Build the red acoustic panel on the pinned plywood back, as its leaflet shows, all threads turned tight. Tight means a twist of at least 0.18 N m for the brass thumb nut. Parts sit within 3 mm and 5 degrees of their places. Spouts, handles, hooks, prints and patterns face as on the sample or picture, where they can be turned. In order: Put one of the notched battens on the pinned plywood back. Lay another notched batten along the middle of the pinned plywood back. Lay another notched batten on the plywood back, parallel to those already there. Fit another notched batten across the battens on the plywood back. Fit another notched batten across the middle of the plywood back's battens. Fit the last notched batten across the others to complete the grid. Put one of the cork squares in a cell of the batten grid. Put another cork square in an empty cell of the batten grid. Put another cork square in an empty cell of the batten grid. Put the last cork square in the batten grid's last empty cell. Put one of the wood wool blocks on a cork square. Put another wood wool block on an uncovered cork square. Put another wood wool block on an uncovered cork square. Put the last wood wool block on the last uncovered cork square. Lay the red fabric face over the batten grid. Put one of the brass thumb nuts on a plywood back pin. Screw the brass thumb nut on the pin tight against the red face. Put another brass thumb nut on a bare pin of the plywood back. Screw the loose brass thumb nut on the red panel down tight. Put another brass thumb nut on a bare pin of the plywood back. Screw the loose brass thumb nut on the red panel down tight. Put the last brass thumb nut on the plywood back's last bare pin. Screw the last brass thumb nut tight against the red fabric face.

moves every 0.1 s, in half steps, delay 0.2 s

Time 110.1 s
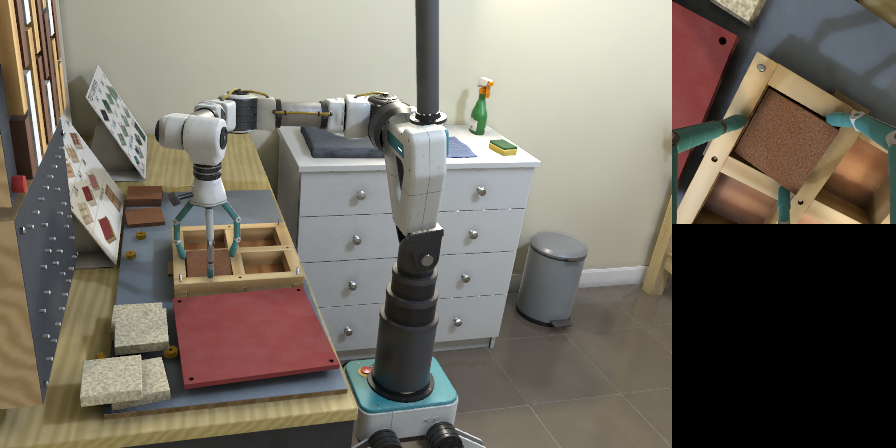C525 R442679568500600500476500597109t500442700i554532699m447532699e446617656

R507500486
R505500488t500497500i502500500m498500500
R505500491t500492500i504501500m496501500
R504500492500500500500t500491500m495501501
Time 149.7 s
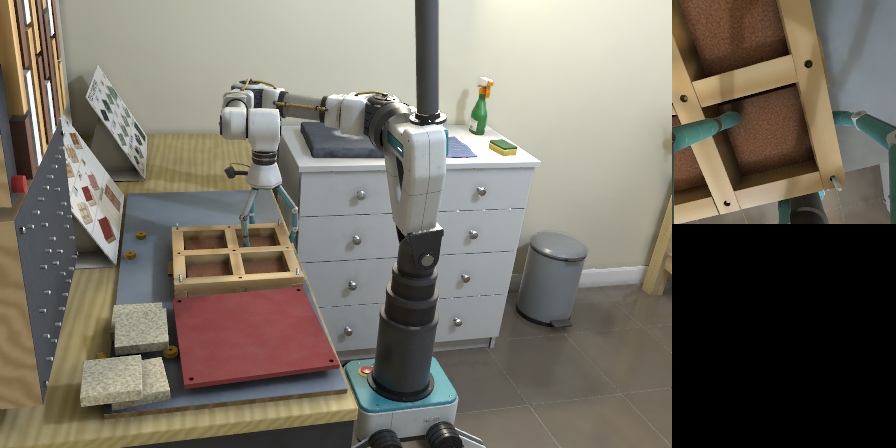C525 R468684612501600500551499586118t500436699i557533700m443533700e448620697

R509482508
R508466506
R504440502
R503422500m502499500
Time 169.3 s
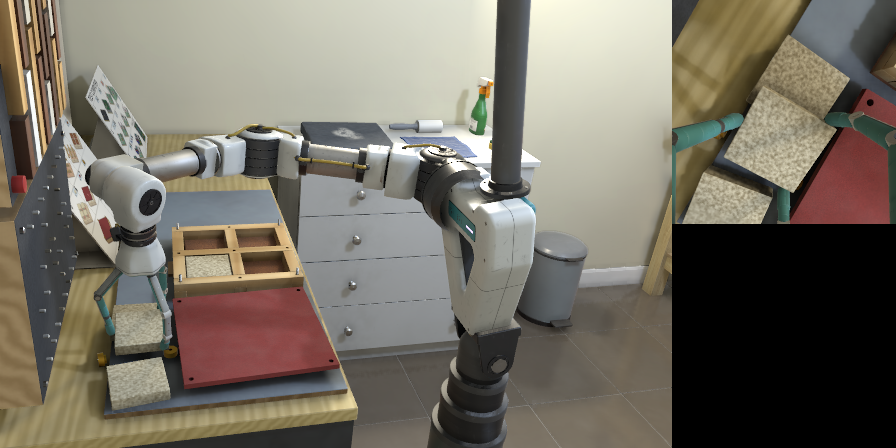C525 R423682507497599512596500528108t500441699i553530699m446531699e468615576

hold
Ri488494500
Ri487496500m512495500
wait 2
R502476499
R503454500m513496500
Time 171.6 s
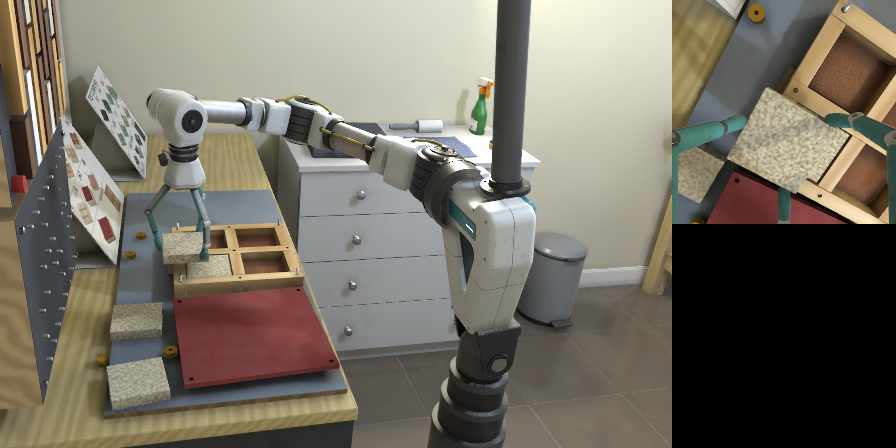C525 R431667571499600504597500526105t500444700i552530699m448530700e492612632

R519504635496502498500
R519512620
R515528587i486497500
R509538555500500500500e537506529
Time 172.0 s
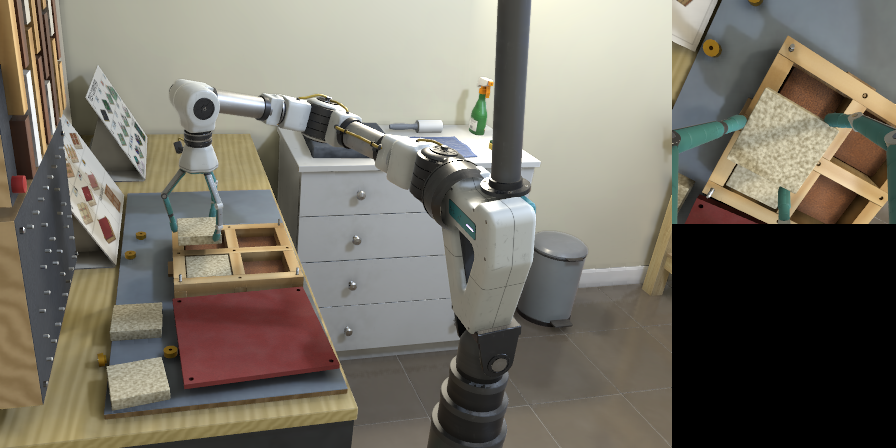C525 R434668592500600501597500525105t500444700i552530699m448530700e504615643

R506532526e521504516
Rm513497500
Rt500502500
hold
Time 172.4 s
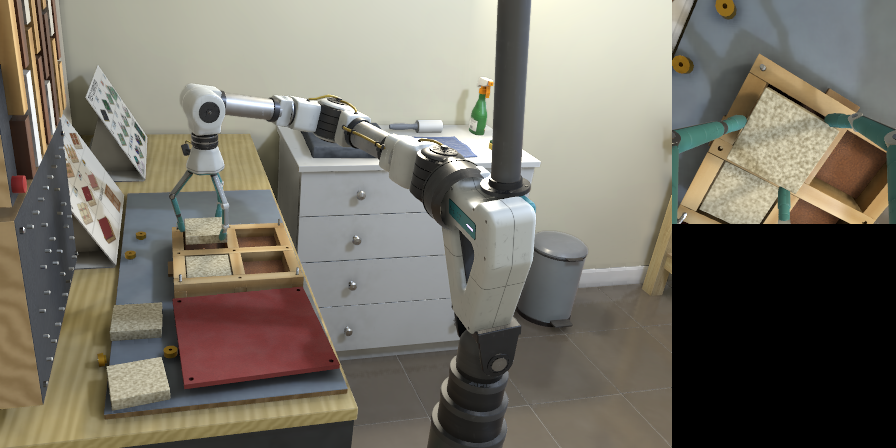C525 R435673599500600501597500525105t500444700i552531699m448530700e509615647

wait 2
R499506498498500501500
R497514497
R496522498
R497522497
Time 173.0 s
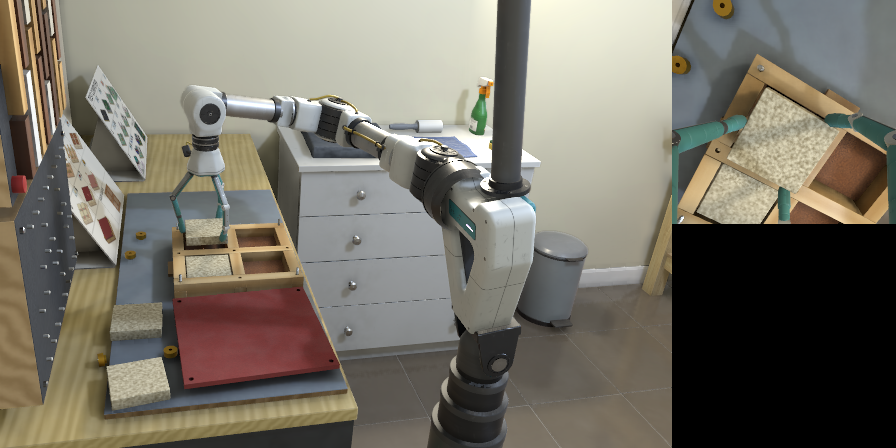C525 R435674599500600501597500525105t500444700i552531699m447530700e509616647

R500516497
hold
hold
hold
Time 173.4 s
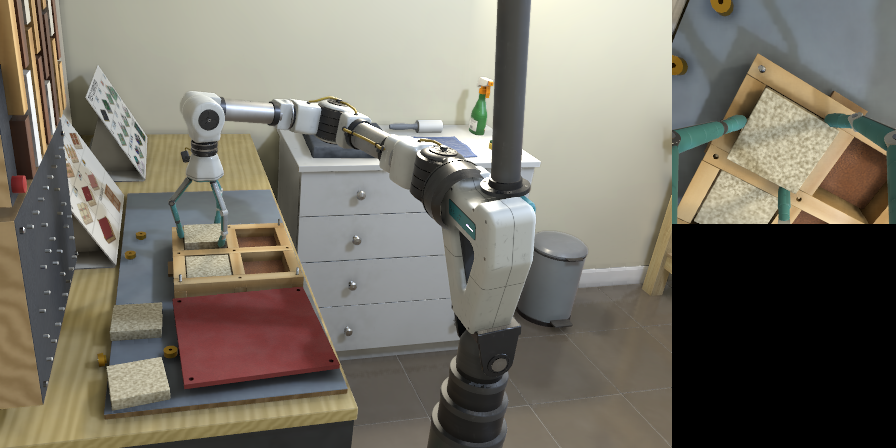C525 R434677599500600500597500525105t500444700i552531699m447531700e509617647

hold
R500500497
R500504497i490498500m510498500
Rt500501500i497499500m503499500
R500502497t500499500i501500500m499500500
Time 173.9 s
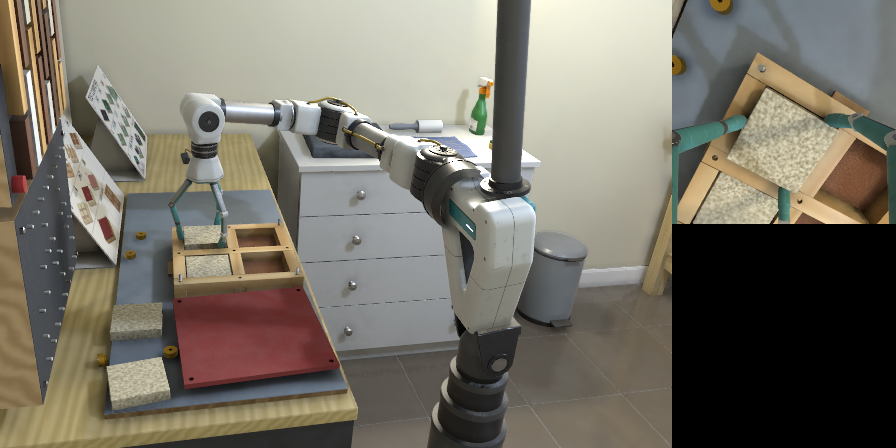C525 R434678599500600500597500525105t500444700i552531699m447531700e509617647

R499500498t500498500i501501500m499500500
R497500497t500499500i499500500
Rt500499500i500501500m499500500
Rt500496500i503502500m496502500
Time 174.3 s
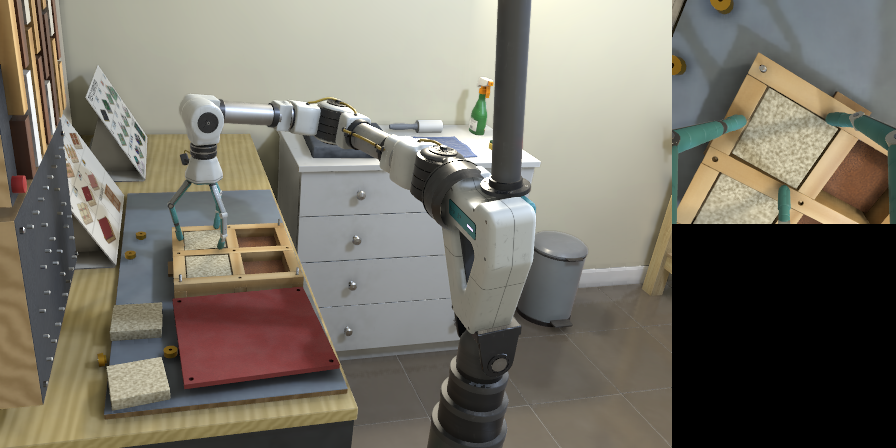C525 R434678599500600500597500525108t500443700i553532699m446532699e509617647

R502498499500500500500t500493500i505502500m494502500
R502498499i505502500m494503500
Ri504501500m495502500
hold
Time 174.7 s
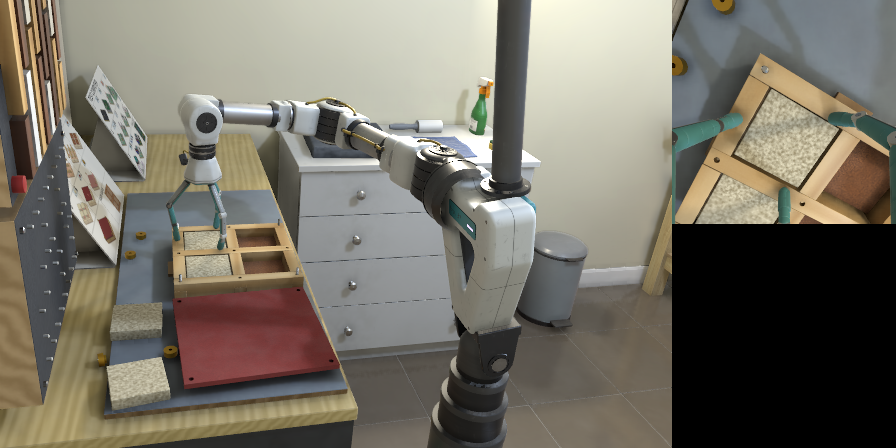C525 R434679599500600500597500525119t500436700i557533699m442534699e508617647

Ri503500500m501500500
Ri502500500
Rm502499500
Ri500499500
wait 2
R502478496i499499500
R501458489t500498500i501501500m499501500
R493446457i500501500m499500500
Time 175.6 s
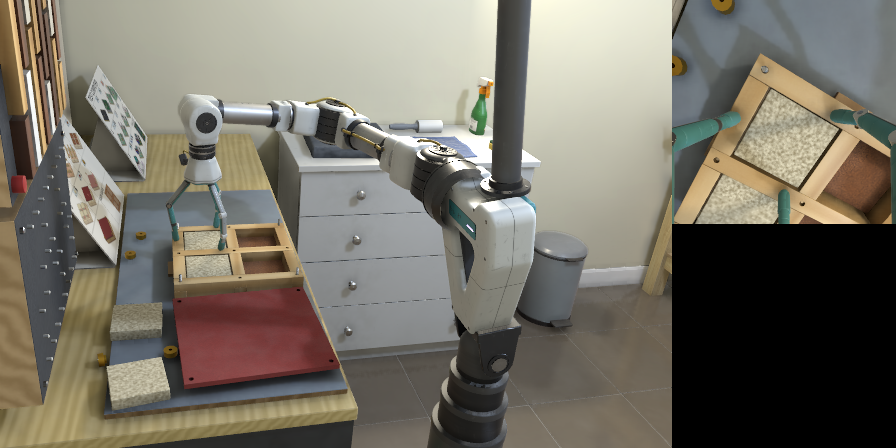C525 R434678599500600500597500525120t500436700i559533699m441534699e508617647

R486448421t500498500i499500500m501500500
R478464386m502499500
R474480366
R472490357500502500500
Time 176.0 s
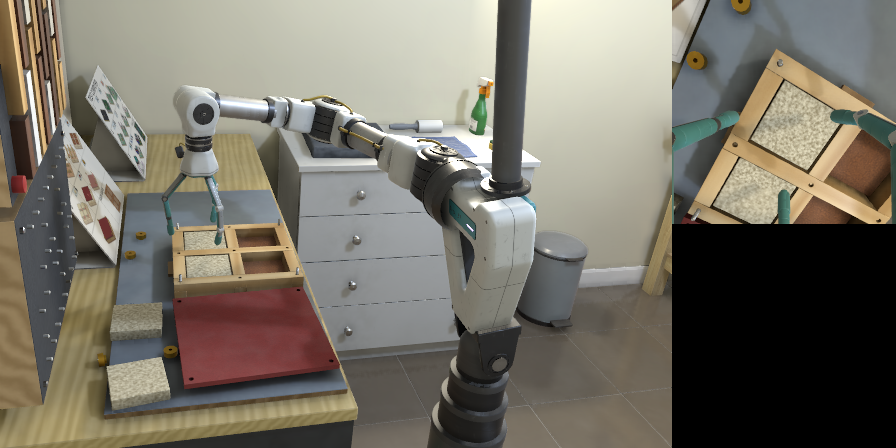C525 R431671590500600500597500525121t500434700i558533699m442534699e502615642

R472494354e421490412
R472496351e425490407
R472496351e427490400
R472498351501502502500e430494394
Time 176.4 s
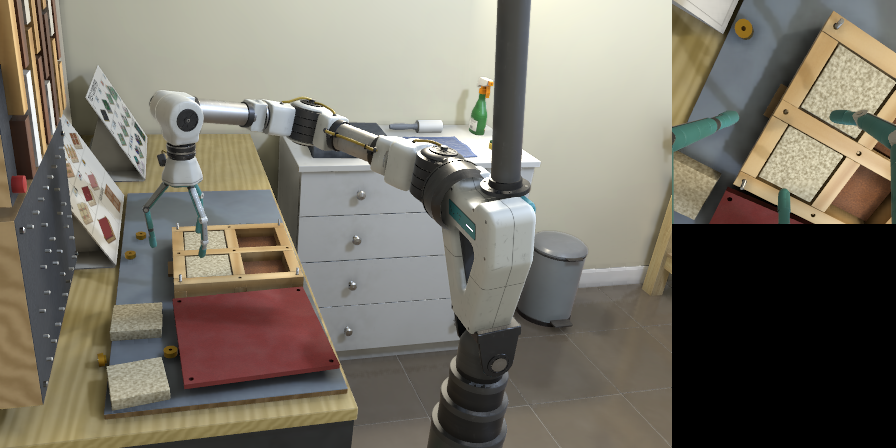C525 R426670568500600500597500524121t500434700i558533699m442533699e489613629

R472498351e434492386
R471498350
R472498351498502501500
R475504362498502501500
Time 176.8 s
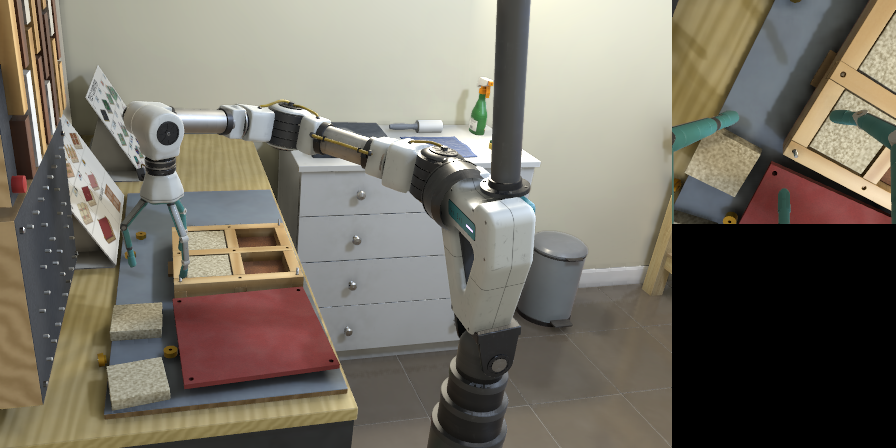C525 R421670545500600501597499524121t500434700i558533699m442533699e479612611

R478514377
R484528409
R491538442
R497532471
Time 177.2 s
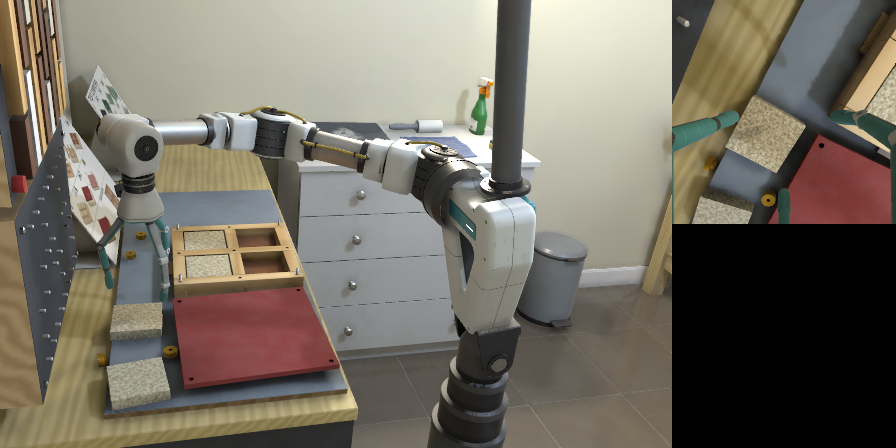C525 R417672526501600500597499523121t500434700i558533699m442533699e472612595

hold
hold
hold
hold
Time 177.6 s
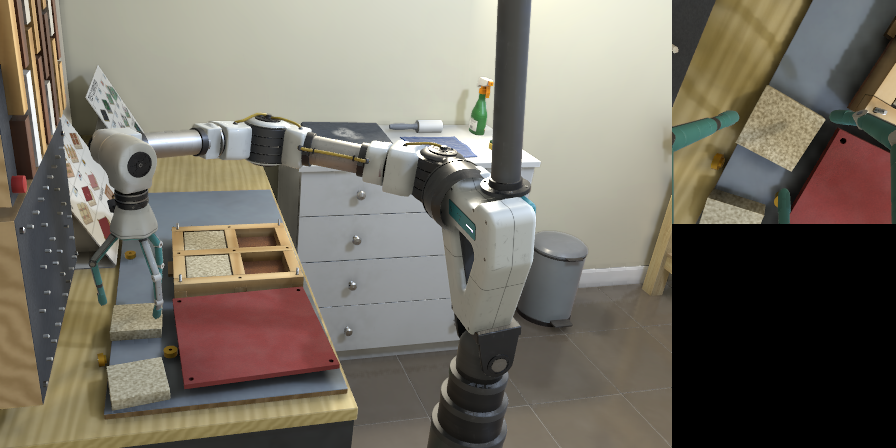C525 R416676522500600500597500523121t500434700i558533699m442533699e471614592

R503498500
hold
hold
R503498500
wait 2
R503516500
R504532499
R504544499
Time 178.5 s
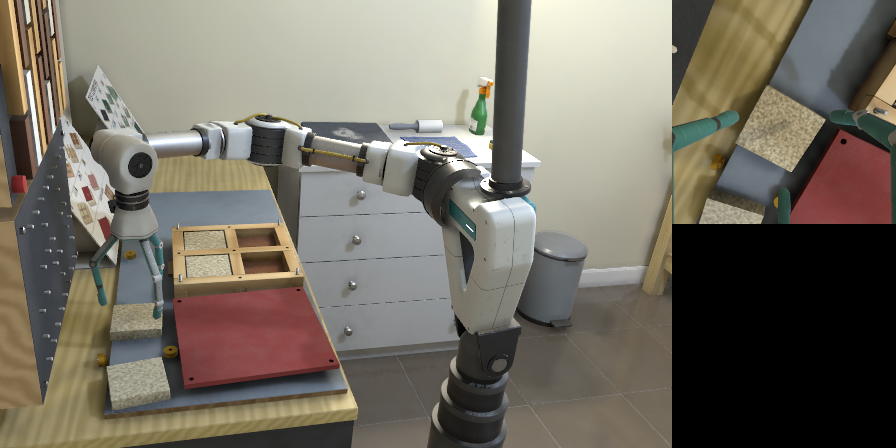C525 R416677522500600500597500523121t500434700i558533699m442533699e471614592

R503544497
R502538499
R503534500
R503524500
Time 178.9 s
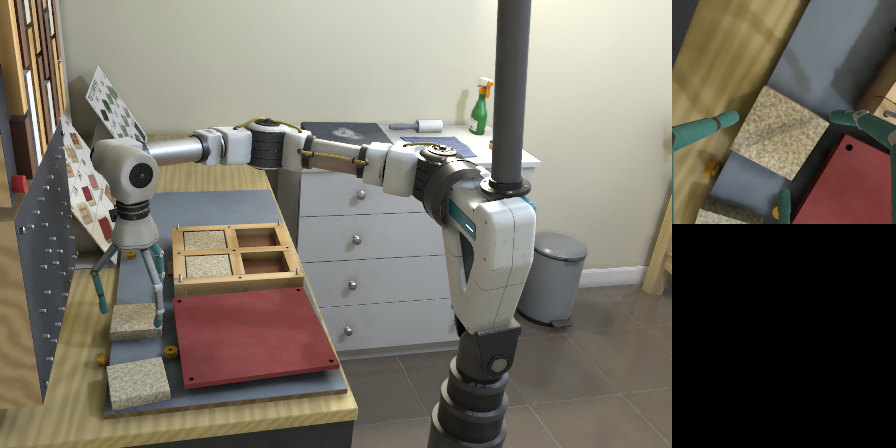C525 R416683522500600500597500523121t500434700i558533699m442533699e471617593

hold
R503502497
Rt500503500i497499500m503498500
Rt500505500i495497500m505497500
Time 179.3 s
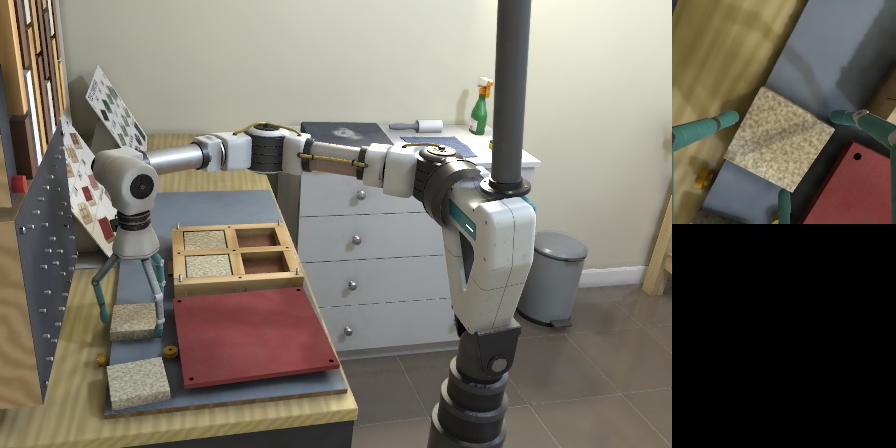C525 R416687523500600500597500523121t500434700i558533699m442533699e471619593

Rt500505500i495497500m505497500
Rt500505500i495497500m505497500
Rt500505500i495497500m505497500
Rt500502500i497499500m503499500
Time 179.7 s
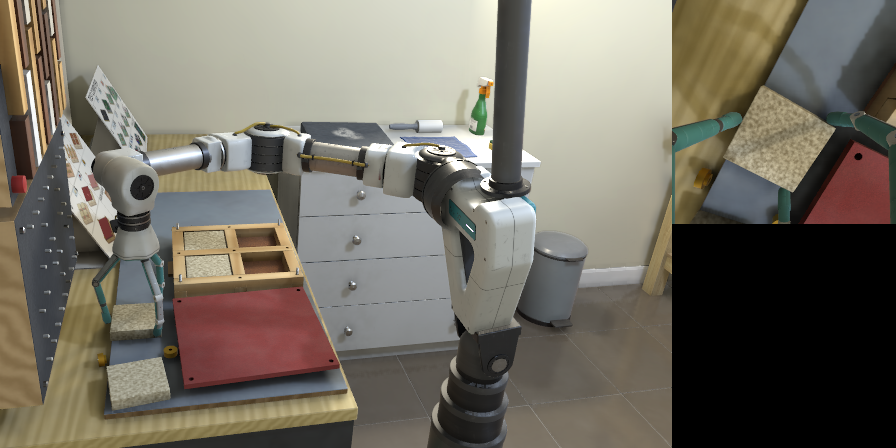C525 R416687522500600500597500523110t500439700i554531699m447531699e471619593

Rt500505500i491496500m509496500
Rt500508500i487493500m513493500
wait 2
Ri487495500m513495500
Ri487496500
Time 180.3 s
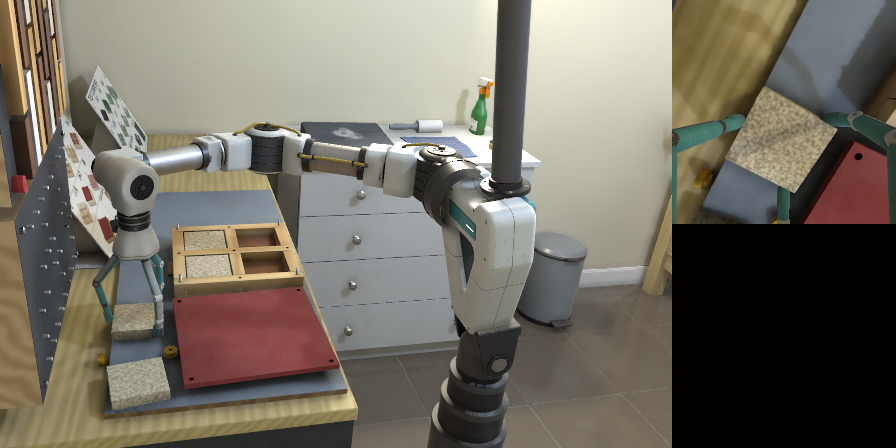C525 R416687522500600500597500523105t500443699i552529699m448529699e471619593

Rt500505500
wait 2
R502476499m514496500
R503450500
R504414499
R511390504
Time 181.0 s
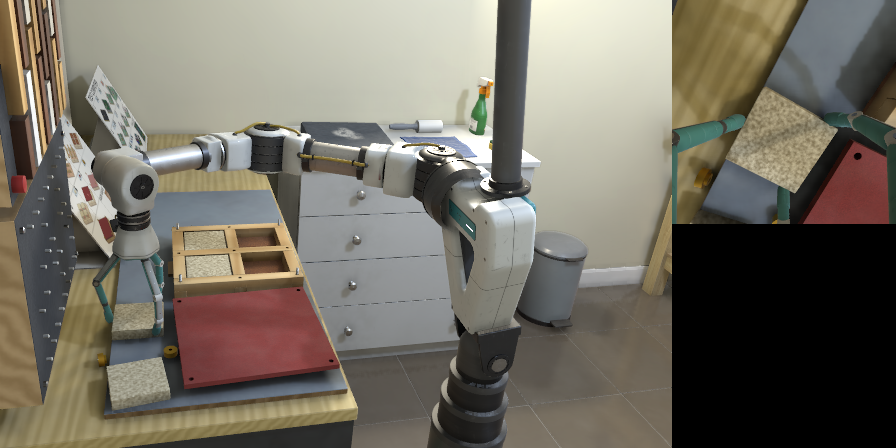C525 R416685522500600500597500523105t500443699i552529699m448529699e471618593

R534396529i487497500m513497500
R562416555
R586448582
R601472596t500504500
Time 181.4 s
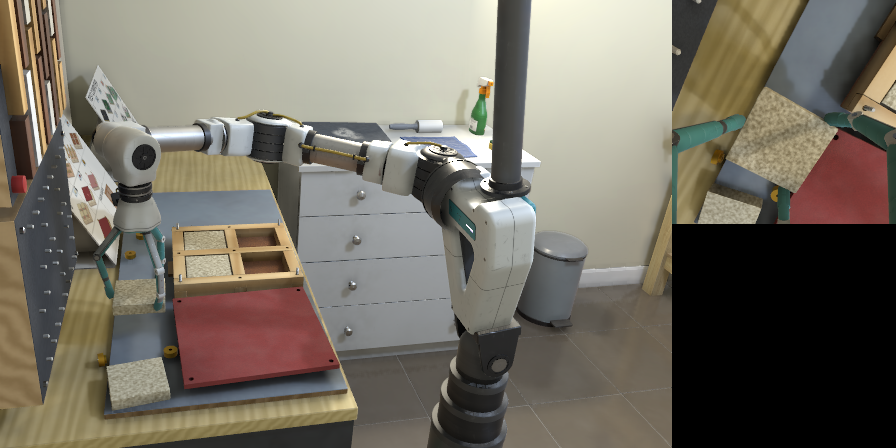C525 R420670526500600500597500523105t500443699i552530699m448530699e473611597

R607488600i487497500
R612494602502498499500
R614496603e570504618
R614496603t500503500
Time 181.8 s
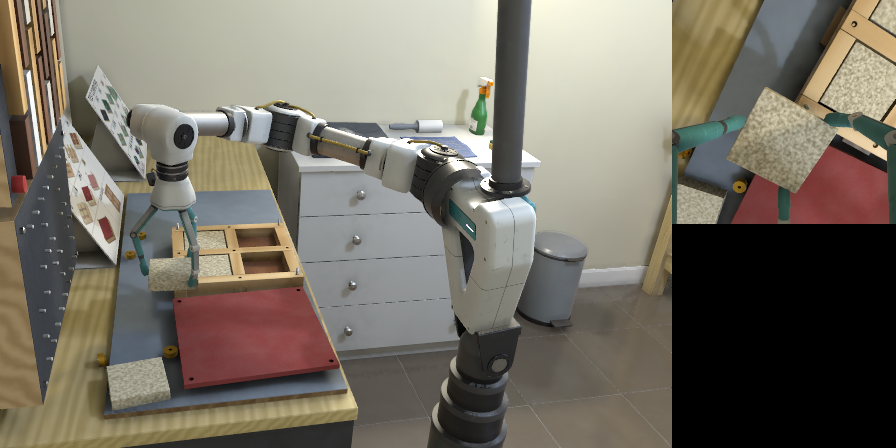C525 R435667541499600500597501523105t500443700i552530699m448530699e481612616

R612498602
R612498602
R612498602500498497500
R612498602i486497500m513497500
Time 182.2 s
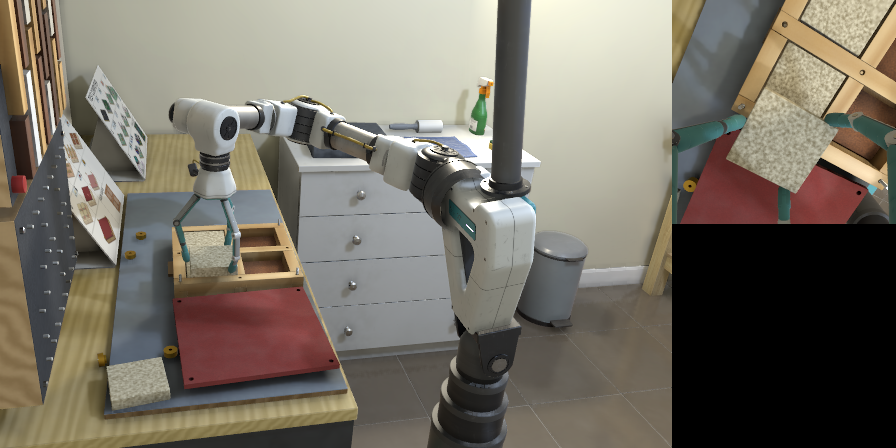C525 R452667557499600500597501524105t500443700i552530699m448530699e494613633

R605504595
R593514584m514497500
R568528560t500502500
R545538538
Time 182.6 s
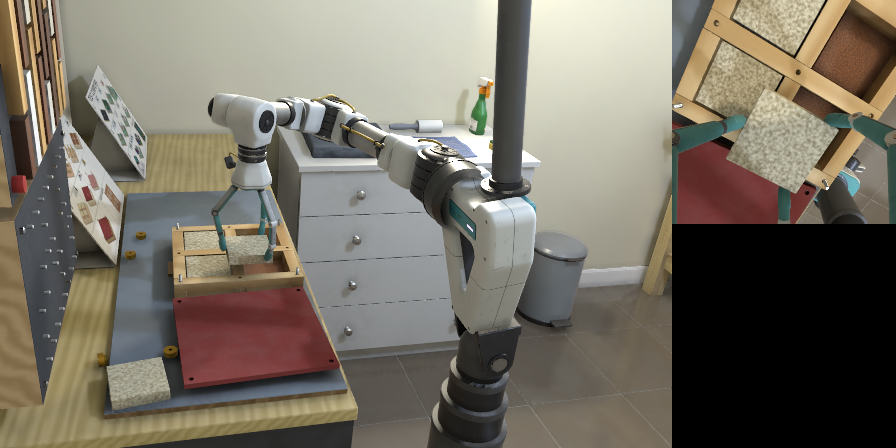C525 R468668572499600500597501524105t500443700i552530699m448530699e510615648

R523532518m514497500
R511520507
hold
hold
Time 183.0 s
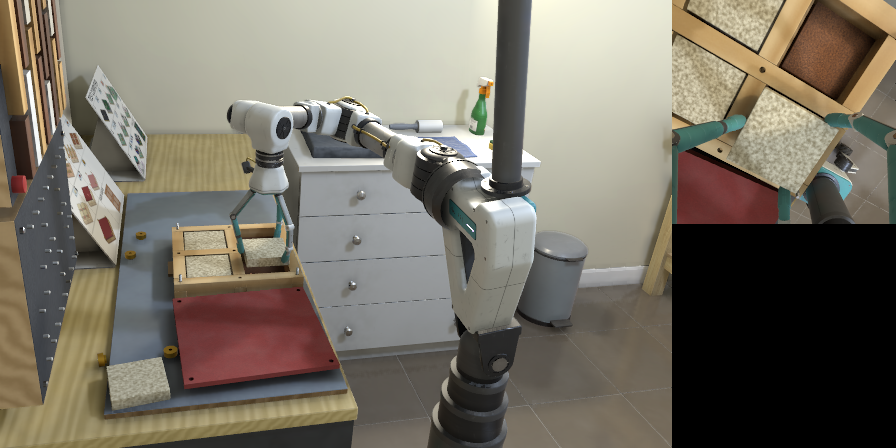C525 R474673577500600500597500524106t500443700i552530699m448530699e517617652

R503498497
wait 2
R499504496
R498512494
R498520494
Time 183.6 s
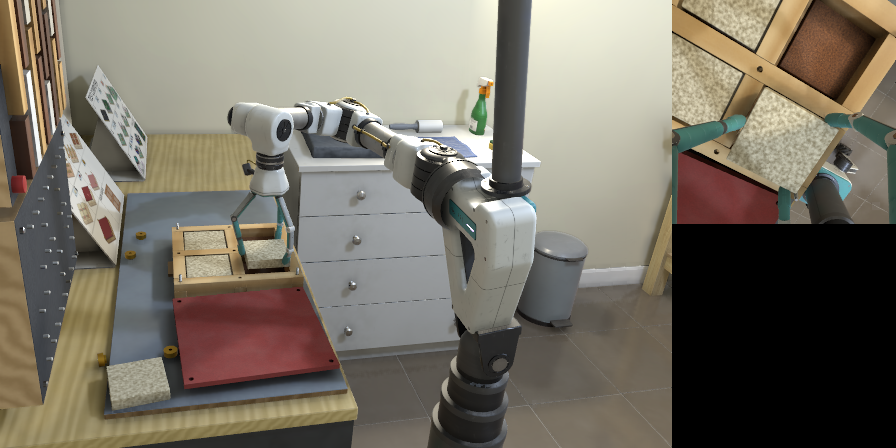C525 R474674577500600500597500524106t500443700i552530699m448531699e517617652

R499522496
R502516499
hold
hold
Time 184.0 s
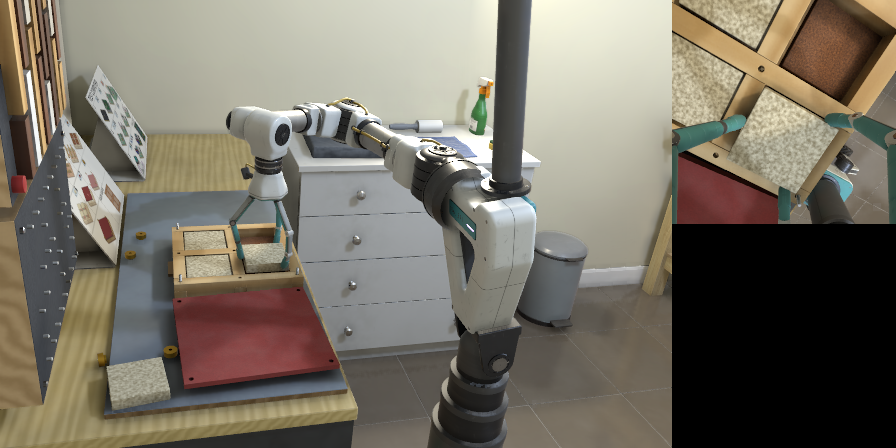C525 R473677576500600500597500524106t500443700i552530699m448531699e517617652

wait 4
R502498496
hold
hold
hold
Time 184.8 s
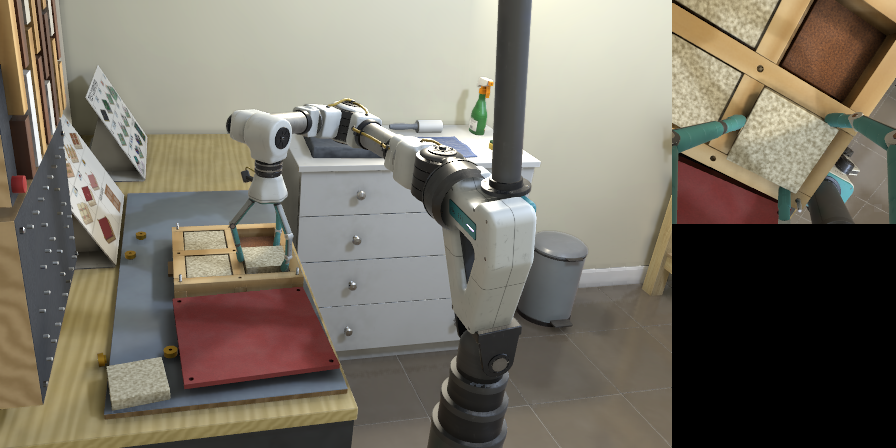C525 R473678576500600500597500524106t500443700i552530699m448531699e517618652

hold
R500500497
R497502497i490498500m510498500
Rt500501500i497499500m503499500
Rt500499500i501500500m499500500
R500498497t500498500i501501500m499501500
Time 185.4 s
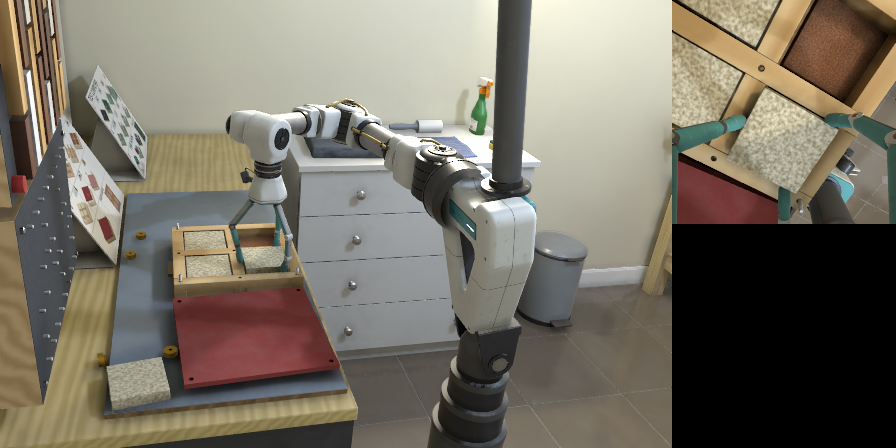C525 R473678576500600500597500524106t500443700i552531699m448531699e516618652

R497498497t500499500i499500500
Rt500497500i501501500m499501500
Rt500494500i503502500m496502500
Rt500494500i502501500m495502500
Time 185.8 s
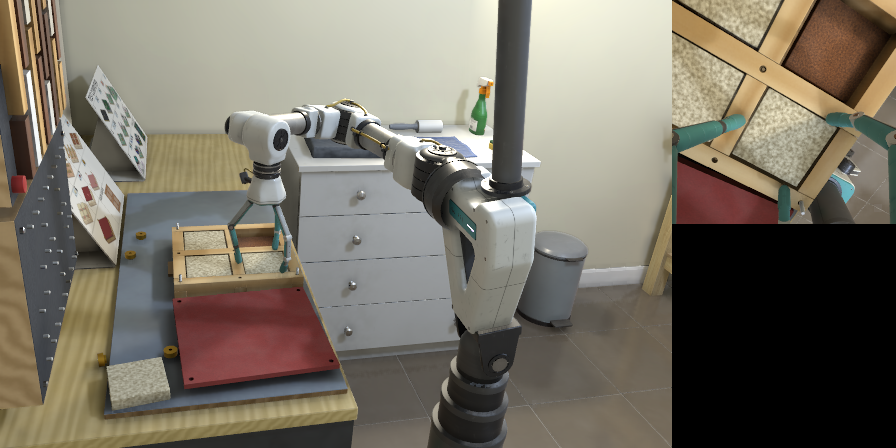C525 R472679576500600500597500524109t500442700i553531699m447532699e516618652

hold
Rm497501500
hold
hold
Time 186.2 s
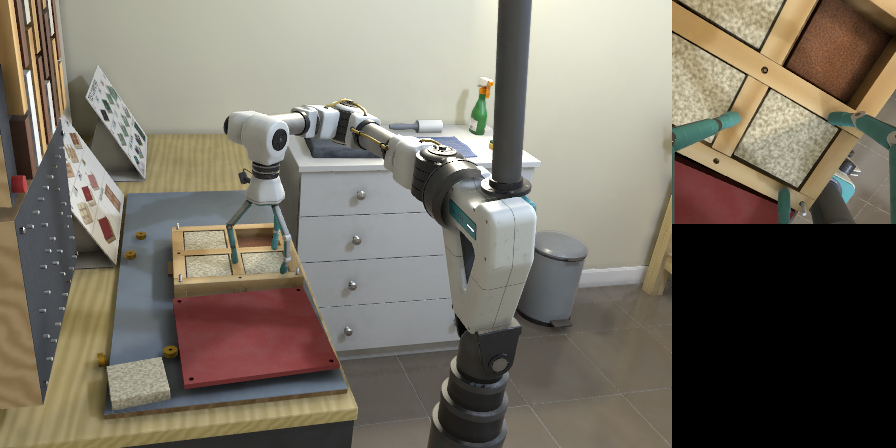C525 R472679576500600500597500524118t500436700i555532699m442534699e516618652

R502476496
R498454486t500498500i502501500m498501500
R484444453500498500500m500501500e454482470
R470450418500496500500m501499500e421476443
R455468384500494500500m502499500e394480417
R445482366501494502500e385484400
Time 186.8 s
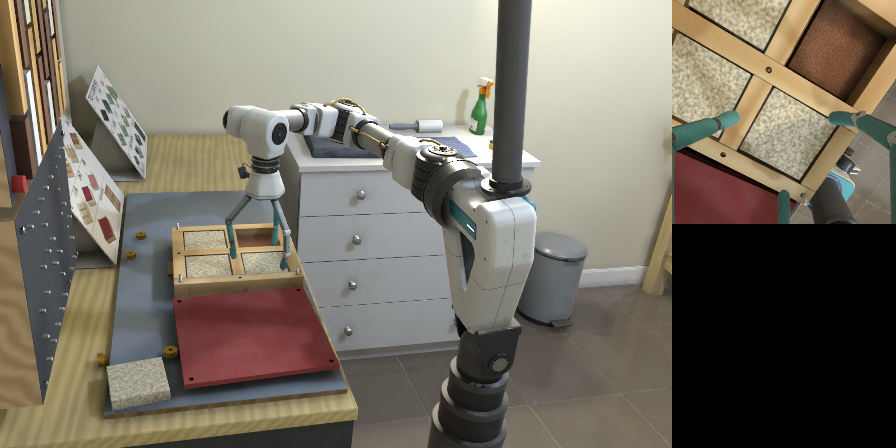C525 R471673573500600500597500525121t500434700i557533699m441535700e510616648

R443492357501494502500
R442494353500494503500
R444496352498494501500
R444498352498494501500
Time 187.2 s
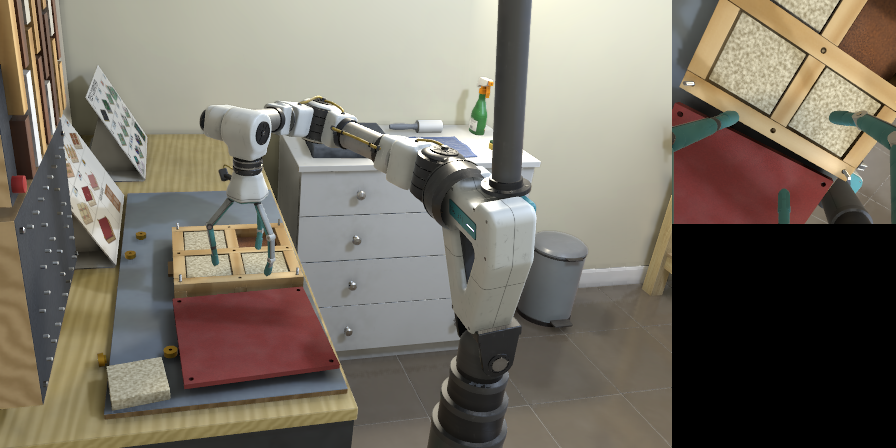C525 R462670553500600501596500528120t500434700i557533699m442534700e492613631

R444498352498494501500
R444498352498494501500
R442498353500494503500e441490364
R442498353500494503500e450488359
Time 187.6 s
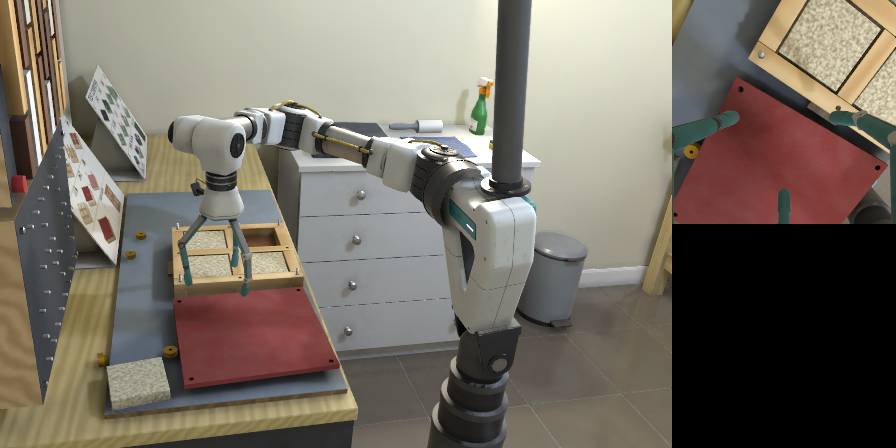C525 R453670531501600500595499531120t500434700i557533699m442534700e478612610

R442498353500494503500e459488357
R444496352498494501500
R444498352498494501500
R443498354498494501500
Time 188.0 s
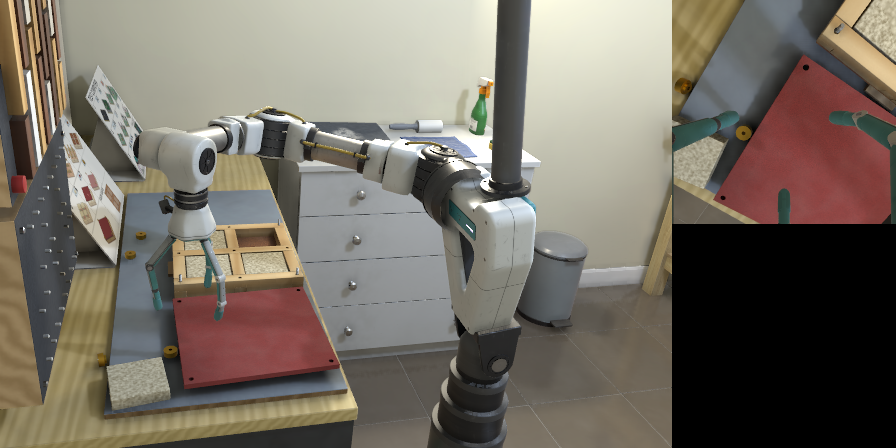C525 R443670508500600501594499534120t500434700i557533699m442534700e470610588

R447504362500494503500
R451510376500494503500
R464526407
R478538440
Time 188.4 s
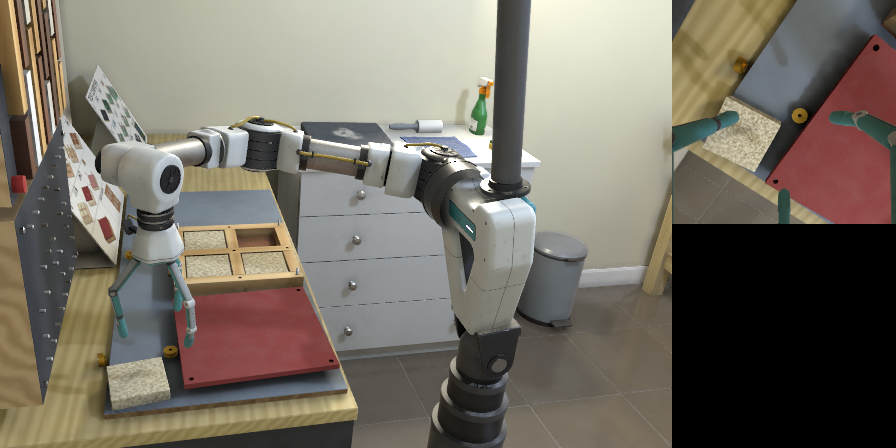C525 R434671486501600501593499537120t500434700i557533699m442534700e469610564

R490534469
hold
hold
hold
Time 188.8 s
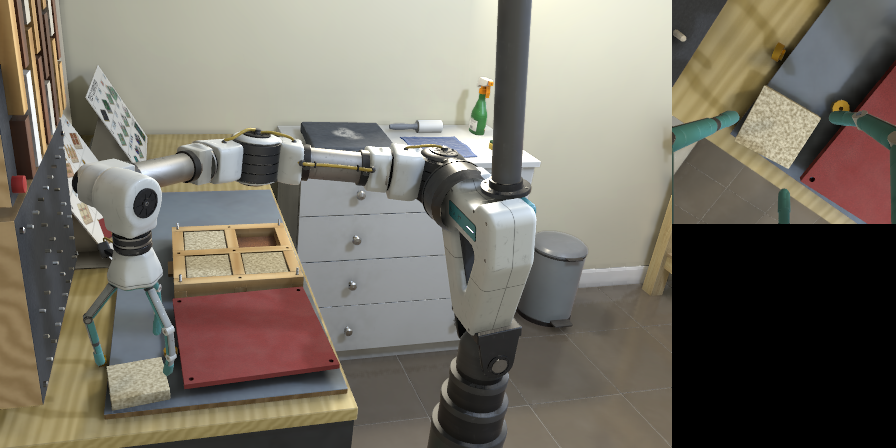C525 R430676476501600501592499538120t500434700i557533699m442534700e469612556

hold
R503516497
R503534497
R504546499
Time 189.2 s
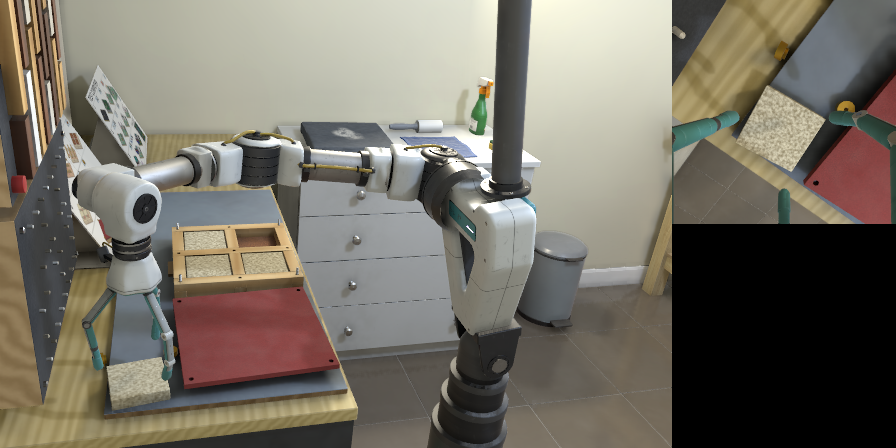C525 R429676476500600500592500538120t500434700i557533699m442534700e469612556

R503544500
R503540500
R503534497
R503524497
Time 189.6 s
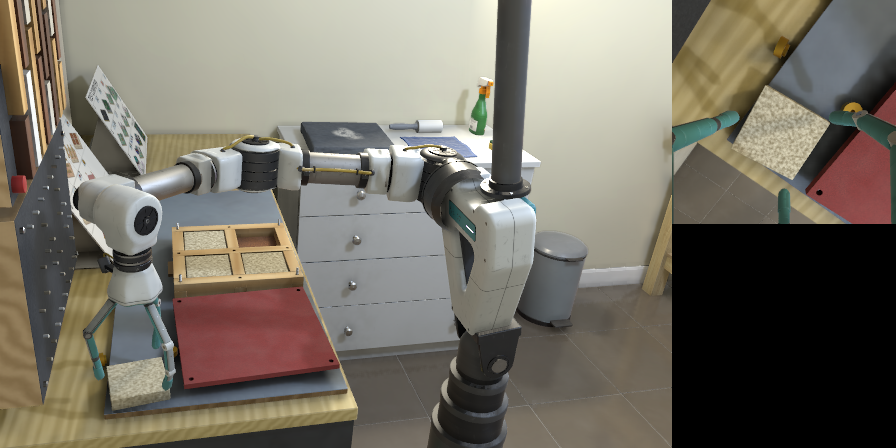C525 R430683476500600500592500538120t500434700i557533699m442534700e469616556

hold
hold
R503500500t500503500i498498500m502498500
Rt500505500i496497500m504497500
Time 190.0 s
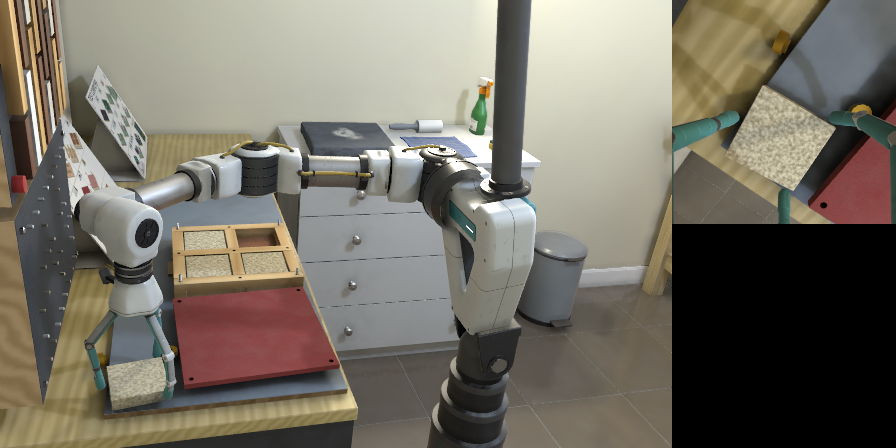C525 R430687476500600500592500538120t500434700i557533699m442534700e469617556

Rt500505500i495497500m504497500
Rt500505500i495497500m505498500
Rt500505500i495497500m505498500
Rt500501500i498499500m502499500
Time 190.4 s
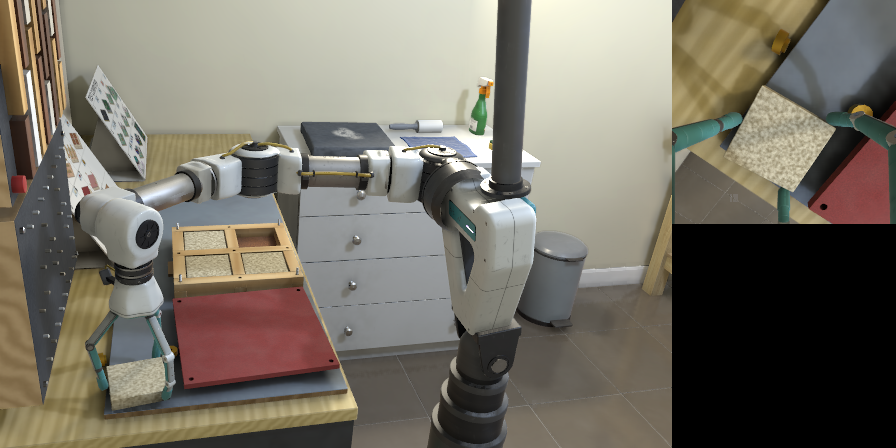C525 R430687476500600500592500538110t500439700i553530699m446531699e469617556

Rt500505500i492496500m508496500
Rt500508500i487494500m513493500
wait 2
Rm512495500
Ri487494500
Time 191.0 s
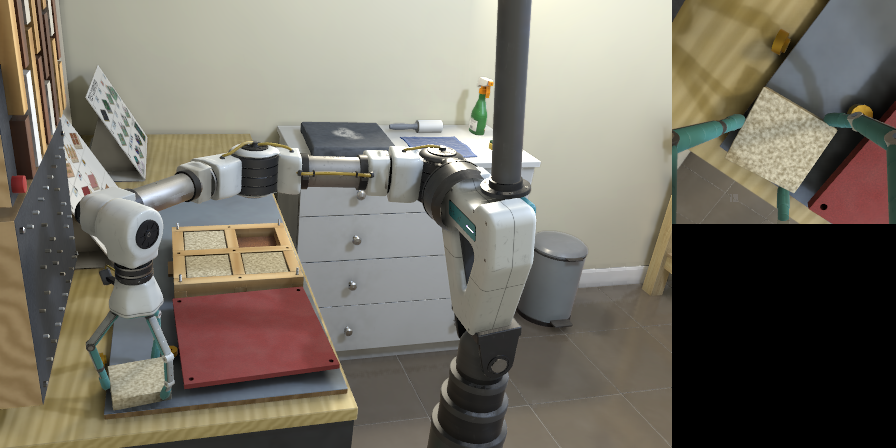C525 R430687476500600500592500538105t500443699i552529699m447529699e469617556

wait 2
R502476499
R502452499i487495500m513496500
R503414500
R506392508
R515394540
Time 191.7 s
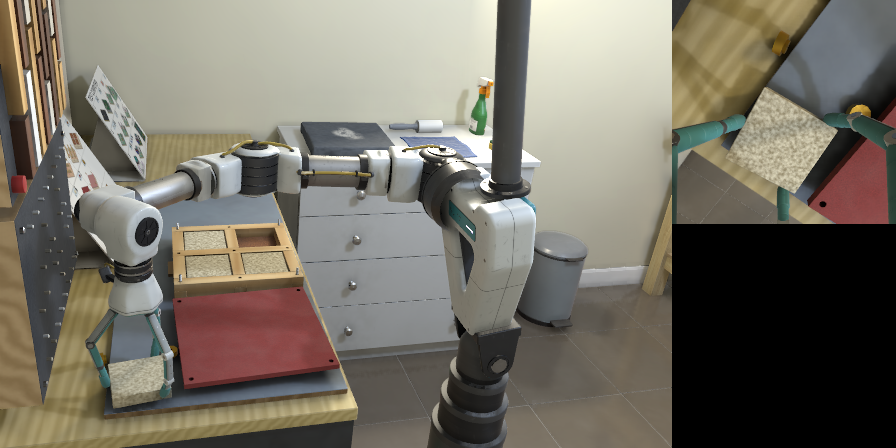C525 R429684476500600500592500538105t500443700i552529699m447529699e469615556

R524416576500502500500t500505500i487496500m513496500
R533448611500504500500
R537472631
R541488640500504500500
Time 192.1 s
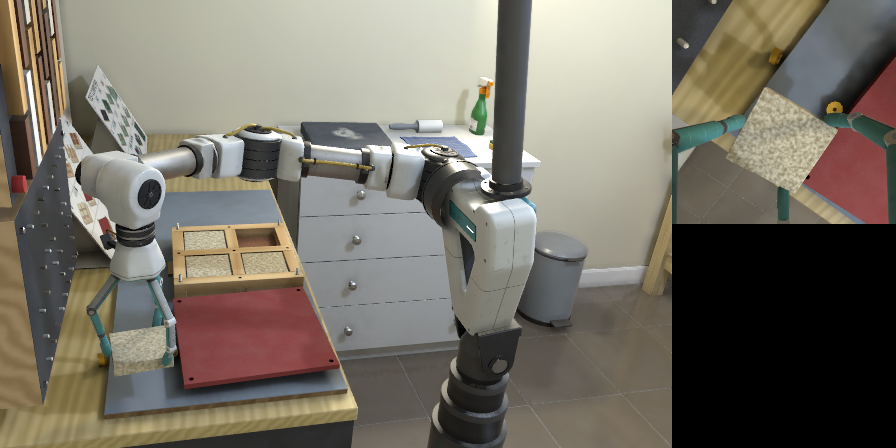C525 R431669483500600500593500538105t500443700i552529699m447530699e469608566

R541496643502504499500
R544498643502506499500
R544498643
R543496642502506499500
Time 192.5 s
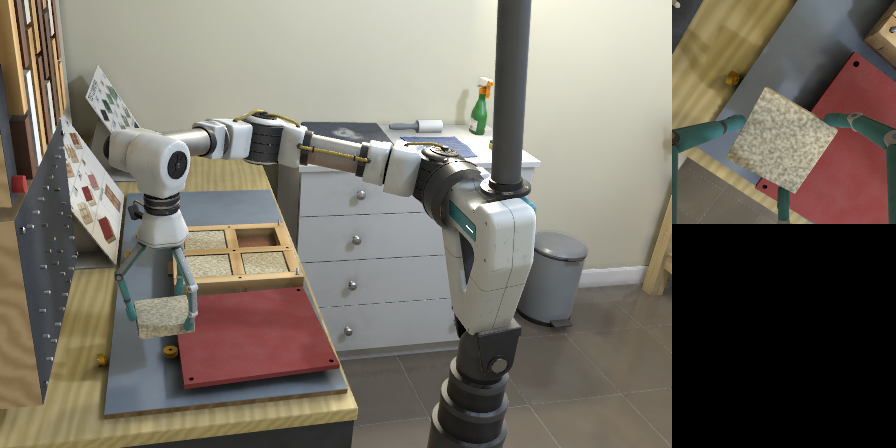C525 R437667504499600500593501536105t500443700i552529699m447530699e471609589

R541496643t500504500i486497500m513497500
R541496643502504499500
R542498644502504499500i487497500e567506629
R544498643502504499500m513497500
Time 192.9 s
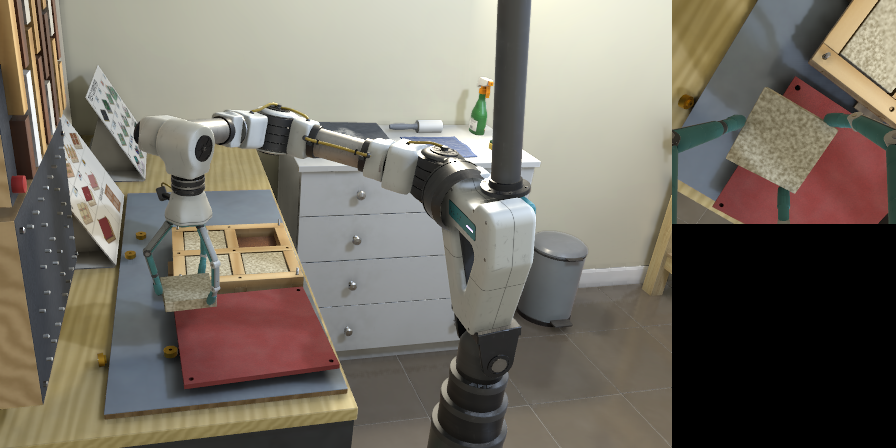C525 R443667526499600500594501533105t500444700i552530700m447530699e478611610

R544496643502504499500
R543498642502506499500
R541498643t500503500
R541498643500506500500
